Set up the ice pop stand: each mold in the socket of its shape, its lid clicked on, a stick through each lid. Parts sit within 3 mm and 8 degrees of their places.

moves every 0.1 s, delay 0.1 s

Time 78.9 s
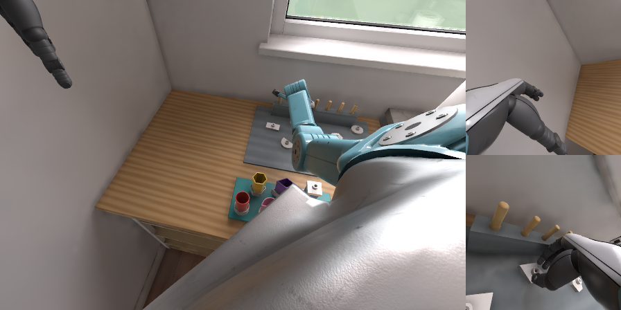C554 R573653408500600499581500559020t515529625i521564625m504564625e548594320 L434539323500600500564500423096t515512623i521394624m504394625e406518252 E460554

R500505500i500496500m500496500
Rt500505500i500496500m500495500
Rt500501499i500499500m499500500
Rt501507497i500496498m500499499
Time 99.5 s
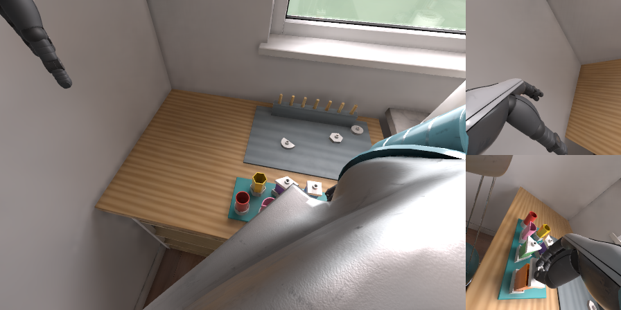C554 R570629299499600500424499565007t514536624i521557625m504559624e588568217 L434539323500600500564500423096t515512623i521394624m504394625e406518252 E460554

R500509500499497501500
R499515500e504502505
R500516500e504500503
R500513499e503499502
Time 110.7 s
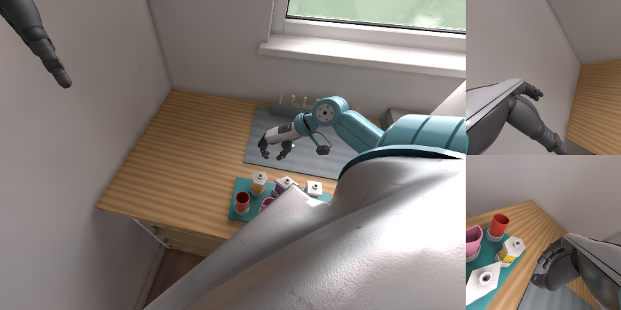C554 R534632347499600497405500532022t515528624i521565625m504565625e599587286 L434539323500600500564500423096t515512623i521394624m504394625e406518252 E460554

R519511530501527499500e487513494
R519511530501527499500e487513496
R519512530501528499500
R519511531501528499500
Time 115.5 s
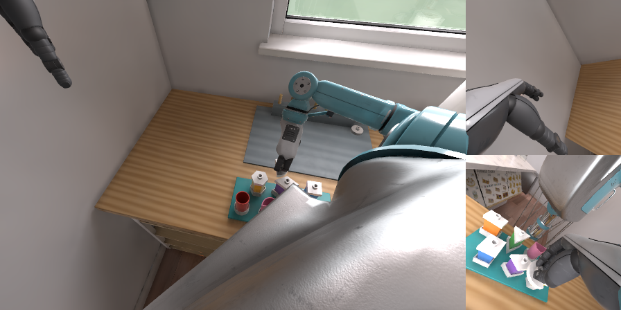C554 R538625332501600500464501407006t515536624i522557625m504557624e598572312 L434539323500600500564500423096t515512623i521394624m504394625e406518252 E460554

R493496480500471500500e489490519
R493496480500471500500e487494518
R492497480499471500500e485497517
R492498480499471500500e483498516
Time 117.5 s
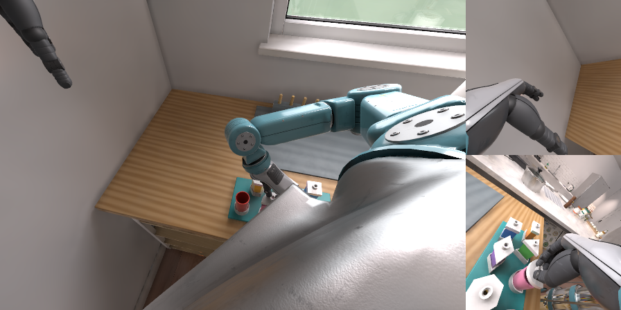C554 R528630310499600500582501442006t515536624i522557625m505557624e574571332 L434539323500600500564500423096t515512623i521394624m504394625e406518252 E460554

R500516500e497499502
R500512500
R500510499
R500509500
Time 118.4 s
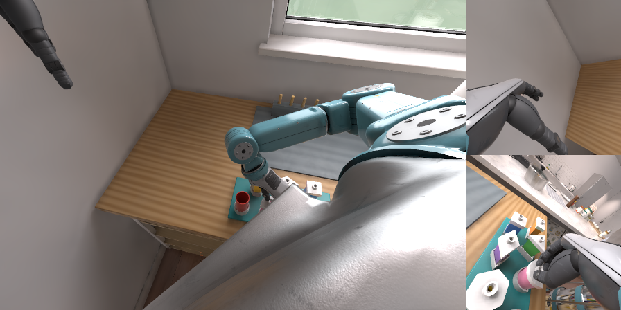C554 R528636310500600501582501443006t515536623i522557624m504557624e572572333 L434540323500600500564500423096t515512623i521394624m504394625e405518252 E460554

R500500500t500504499i500498499m500499500
Rt500499500i500501500m500501500
R500500500t500498500i500501500m500502500
Rt500498500i500502500m500502500
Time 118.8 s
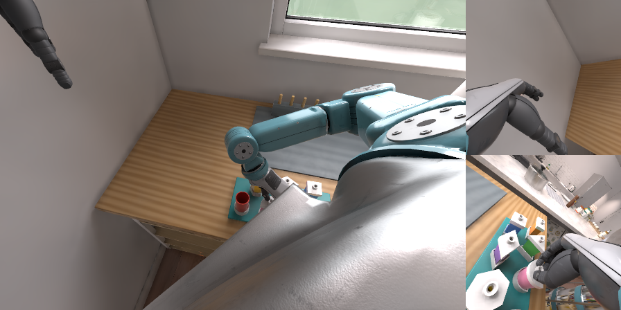C554 R528636310500600501582501443008t515535624i522558625m504558624e572572333 L434540323500600500564500423096t515512623i521394624m504394625e405518252 E460554

Rt500498500i500502500m500503500
Rt500497500i500503500
hold
Ri500502500
R500497500t500497500i500503500m500503500
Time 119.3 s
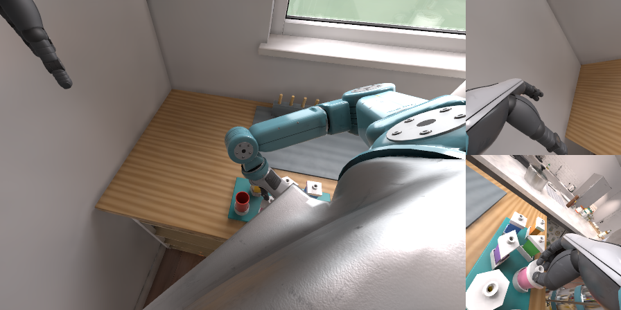C554 R528636310500600500582501443014t515532623i522561624m504561624e573572333 L434540323500600500564500423096t515512623i521394624m504394625e405518252 E460554

R500486503500503500500t500497501i500503501m500504501
R499476507500507500500e505484507
R498480515500517500500i499502501e508478508
R496489523500526500500t500498500i499502500m500502500
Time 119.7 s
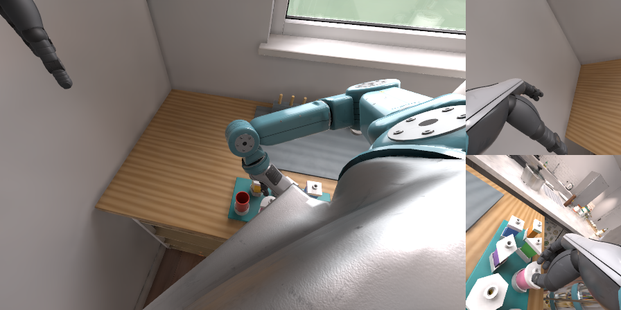C554 R528632311499600501580501440020t515529624i522564625m504564625e574569334 L434540323500600500564500423096t515512623i521394624m504394625e405518252 E460554

R496494528499530500500m500502500
R496496528499530501500
R496497528500530501500
R496497528500530500500
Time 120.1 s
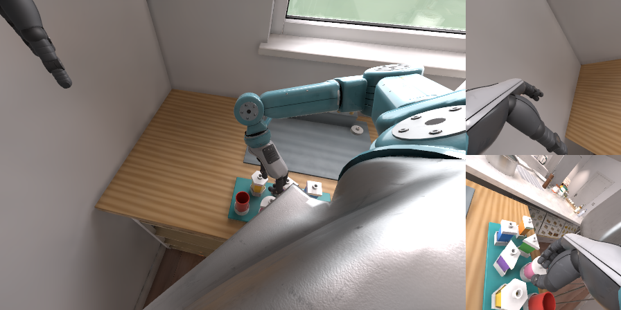C554 R527627322499600500548500412024t515527624i521566625m504566625e579561335 L434539323500600500564500423096t515512623i521394624m504394625e406518252 E460554

R496497528500530500500
R496497528500530500500
R496497527500530500500
R496497527500531500500
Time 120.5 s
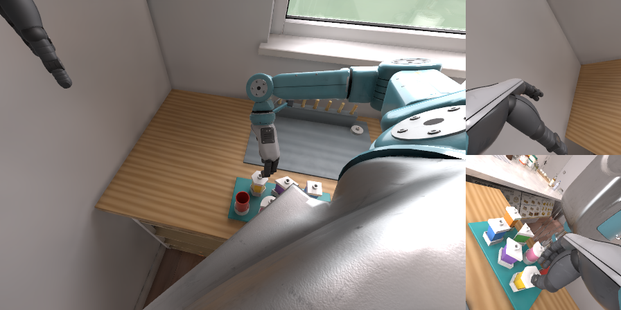C554 R525625334500600500505500400025t515527624i521566625m504567625e583558334 L434539323500600500564500423096t515512623i521394624m504394625e406518252 E460554

R496497528500531500500
R496498528500530500500
R497498528501530500500
R496498527501530500500
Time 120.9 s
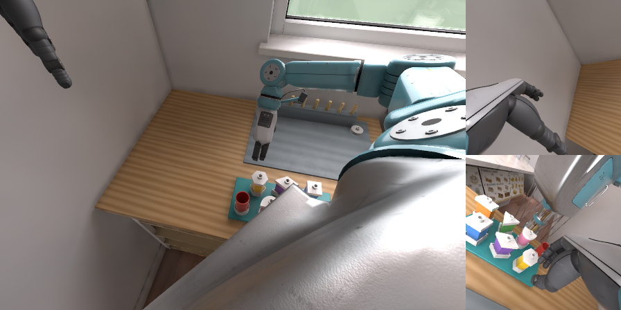C554 R524624344500600500465500406025t515527624i521566625m504567625e585556333 L434539323500600500564500423096t515512623i521394624m504394625e406518252 E460554

R496499527500530501500
R496499526500529501500
R497496521500524500500
R498493514500518500500
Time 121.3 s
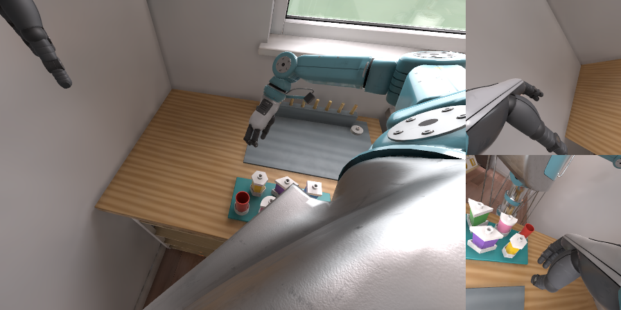C554 R522623357500600500424500435025t515527624i521566625m504567625e588554332 L434539323500600500564500423096t515512623i521394624m504394625e406518252 E460554

R499494507500511500500
hold
hold
hold
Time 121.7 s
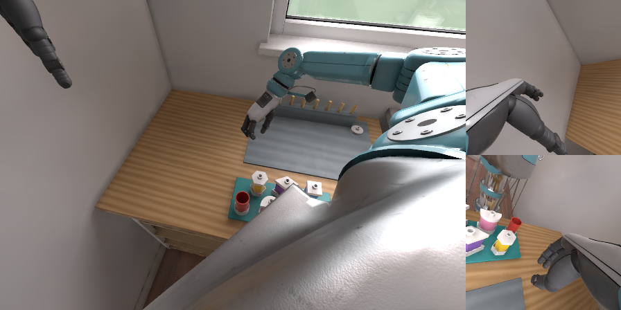C554 R521621361500600499414500450025t515527624i521566625m504567625e590552331 L434539323500600500564500423096t515512623i521394624m504394625e405518252 E460554

hold
hold
Re501510496
Re501516494
Re500515495
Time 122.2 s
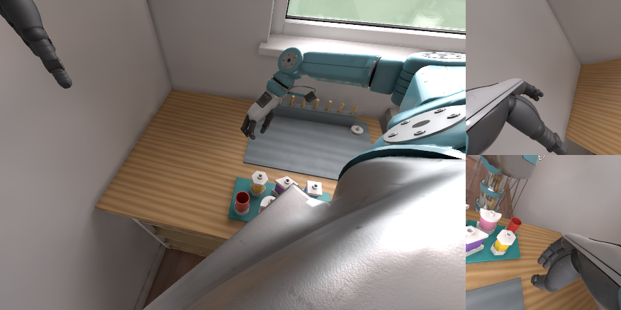C554 R521621361500600499414500449025t515527624i521566625m504567625e590554330 L434539323500600500564500423096t515512623i521394624m504394625e406518252 E460554

Re499516495
Re499519493
Re497522492
Re495524491
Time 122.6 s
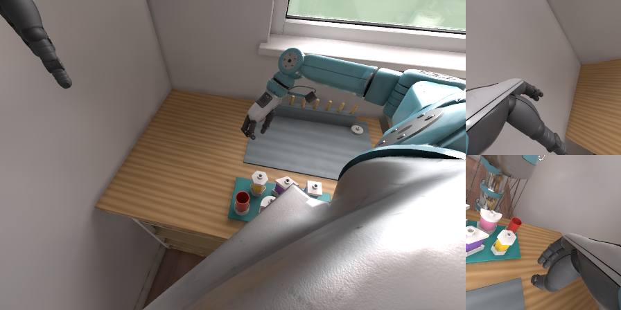C554 R521621361500600499414500449025t515527624i521566625m504567625e589561328 L434539323500600500564500423096t515512623i521394624m504394625e406518252 E460554

Re493525491
Re491527491
Re488528490
Re486526490
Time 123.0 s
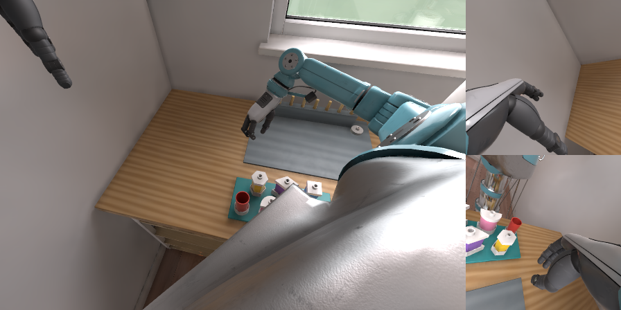C554 R521621361500600499414499449025t515527624i521566625m504567625e587572324 L434539323500600500564500423096t515512623i521394624m504394625e405518252 E460554

hold
hold
hold
B498499501
B490493504
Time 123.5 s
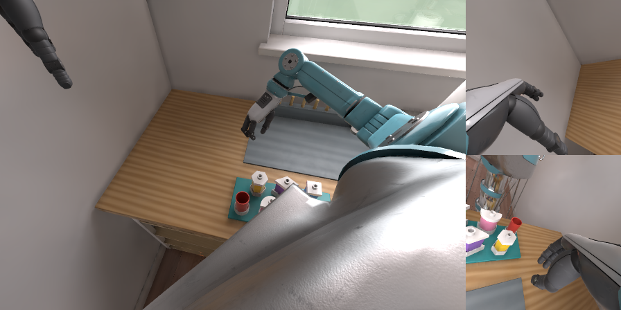C554 R521622361500600499414500449025t515527624i521566625m504567625e583579322 L434540323500600500564500423096t515512623i521394624m504394625e405518252 E460554

B478484509
B468477514
B464475515
B469478513
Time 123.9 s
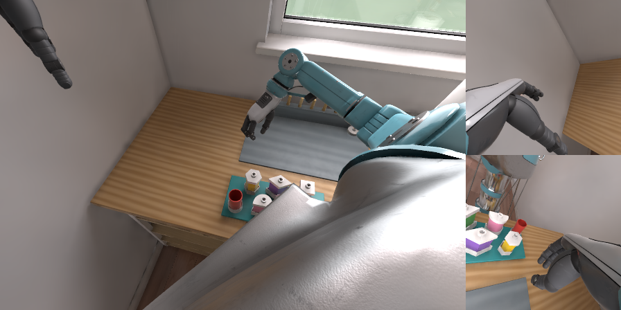C554 R522622361500600499414500449025t515527624i521566625m504567625e586579321 L434540323501600500564499423096t515512623i521394624m504394625e409518250 E460554

B480486508
hold
hold
hold
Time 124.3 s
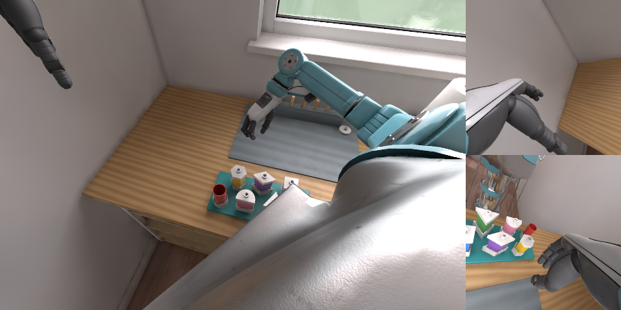C554 R521622361500600500414500449025t515527624i521566625m504567625e582579322 L434539323500600500564500423096t515512623i521394624m504394625e405518252 E460554

hold
hold
hold
hold
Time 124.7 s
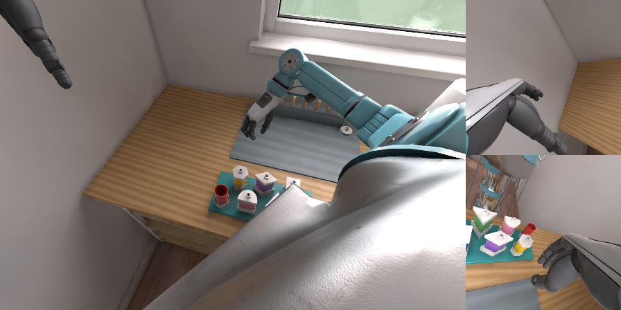C554 R521622361500600500414500449025t515527624i521566625m504567625e583579322 L434540323500600500564500423096t515512623i521394624m504394625e405518252 E460554

R509496504500508500500
R521494508500516500500
R531497511500523500500
R535502513500527500500
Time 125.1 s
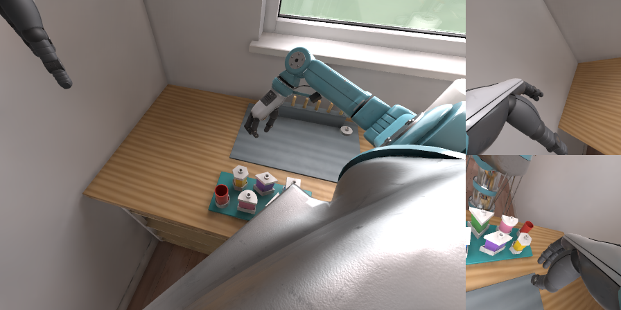C554 R526620363500600500409500459025t515527624i521566625m504567625e587577320 L434540323500600500564500423096t515512623i521394624m504394625e406518252 E460554

R536504514500528500500
R537505514500528500500
R538506514500529500500
R538506514500529499500
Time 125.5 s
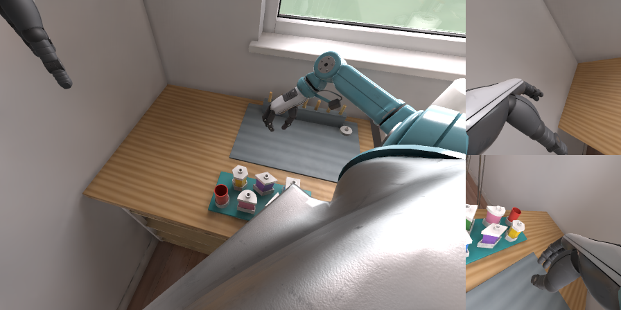C554 R541622368499600499400499499025t515527624i521566625m504567625e597576310 L434540323500600500564500423096t515512623i521394624m504394625e406518252 E460554

R537506514500528499500
R537506515500528500500
R537506515500529500500
R537506514500529499500
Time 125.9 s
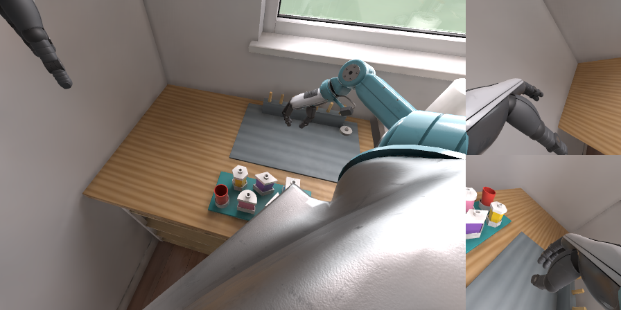C554 R557624375499600499409499541025t515527624i521566625m504567625e601579300 L434540323500600500564500423096t515512623i521394624m504394625e405518252 E460554

R537506514500528499500
R537506514500528499500
R537506514500529499500
R537506514501529499500
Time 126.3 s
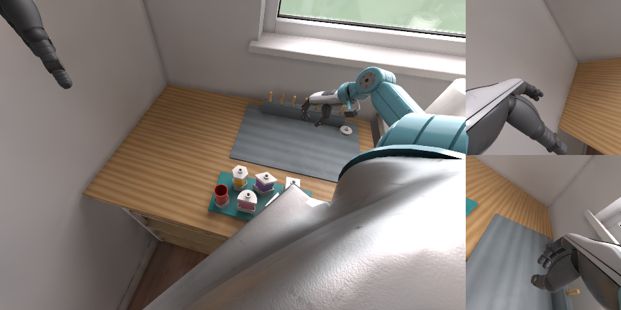C554 R573626381499600499434500575025t515527624i521566625m504567625e602581295 L434540323500600500564500423096t515512623i521394624m504394625e405518252 E460554

R537506514501528499500
R537506515500528500500
R536506515500529500500
R536506515500529499500
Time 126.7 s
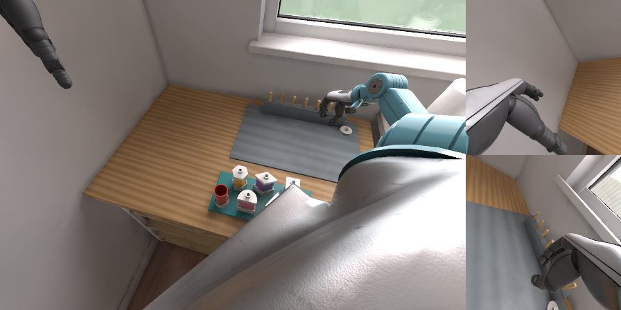C554 R587629386499600500466500594025t515527624i521566625m504567625e601582293 L434540323500600500564500423096t515512623i521394624m504394625e405518252 E460554

R537506514500529499500
R537506514500529499500
R537508515500529499500
R536511515500528499500
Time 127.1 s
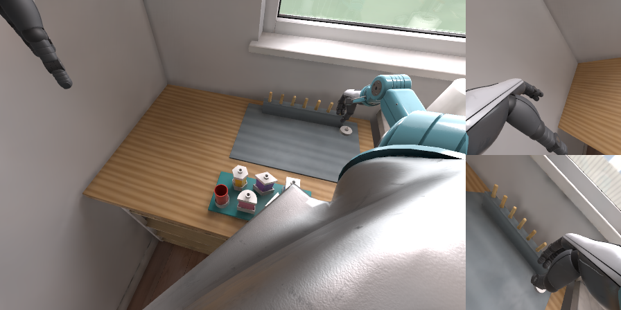C554 R606632392499600499514501599025t515527624i521566625m504567625e599584297 L434540323500600500564500423096t515512623i521394624m504394625e405518252 E460554

R534520514500527499500
R530528513500525499500
R520532509500519499500
R509530505501511498500
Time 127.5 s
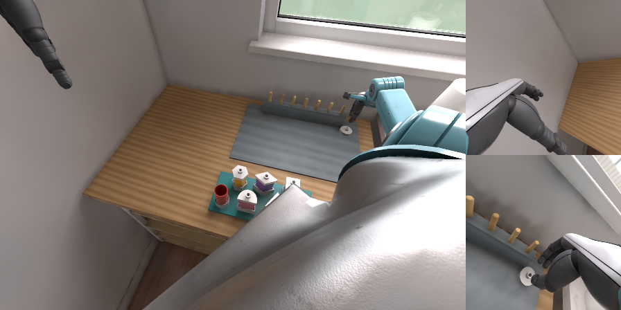C554 R620640398499600499551501586025t515527624i521566625m504567625e593584307 L434540323500600500564500423096t515512623i521394624m504394625e405518252 E460554

R502519501
R500507500500501499500
hold
hold
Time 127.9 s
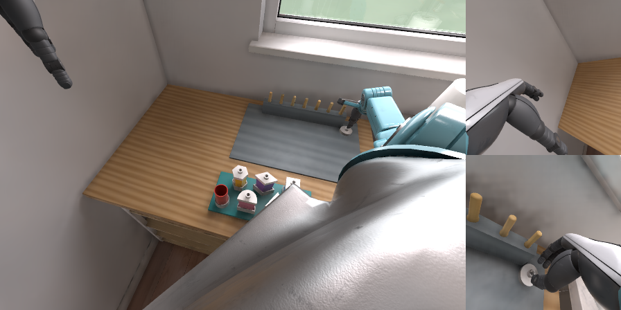C554 R623648399500600500560500580025t515527624i521566625m504567625e589584311 L434540323500600500564500423096t515512623i521394624m504394625e405518252 E460554

R500508501
R500516500t500503500i500498500m500497500
R500519500t500508500i500492500m500495500
R500516500t500510500i500495500m500495500
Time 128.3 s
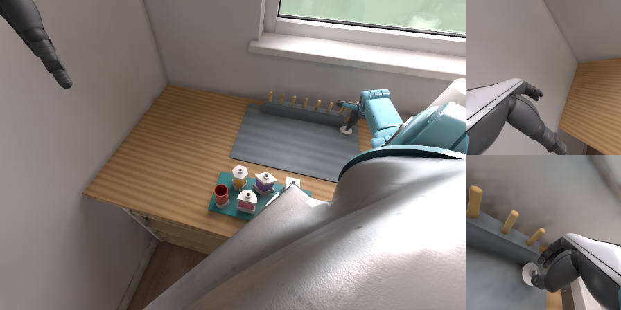C554 R623652399500600500560500580024t515527624i521566625m504566625e587584312 L434540323500600500564500423096t515512623i521394624m504394625e405518252 E460554

R500509500t500504500i500495500m500495500
Rt500504500i500496500m500495500
Rt500501500i500498500m500499500
Rt501508498i500495498m500499499
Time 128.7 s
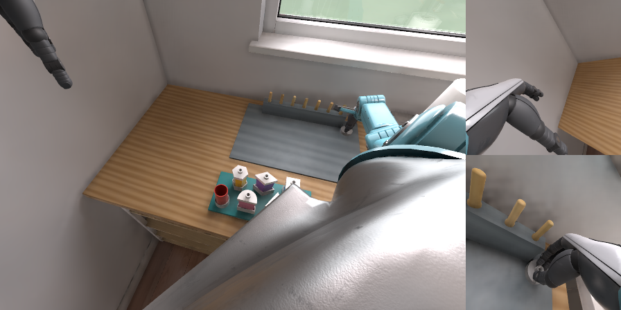C554 R623656399500600500560500580011t515534624i521560626m504560625e585584315 L434540323500600500564500423096t515512623i521394624m504394625e406518252 E460554

R500498500
R500485500500498500500t501508497
R499469499500495500500
R495457496500492500500t501508497i500494498m500498499
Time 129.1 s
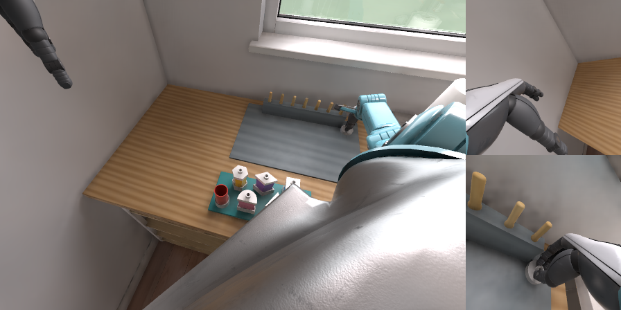C554 R623655399500600500560500580008t515536624i521559625m504560625e587584313 L434540323500600500564500423096t515512623i521394624m504394625e405518252 E460554

R489452493500490500500t501509497i499492498m500497499
R481454488500487501500t501511496i499491497
R473461483499483501500t501512496i499490497m500496499
R464475478499479500500t502514495i499489496m500496498
